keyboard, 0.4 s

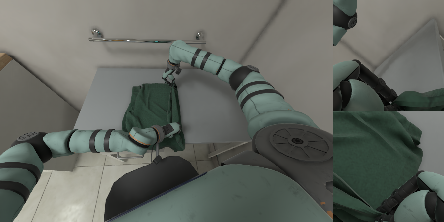R 54 479 468, 43 90 -10, -87 44 21, 0, tips 12 29 105, 17 41 105, 3 43 103. L 74 479 180, 36 91 23, -77 42 -48, 0, tips 14 -27 104, 18 -39 104, 3 -37 104. Base. Head -22 52. Camera 732, 4 86 51, 100 -5 0

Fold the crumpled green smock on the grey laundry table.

R> a12 f18 s1 k1 l6 x1 L> a14 f18 s1 i2 l3
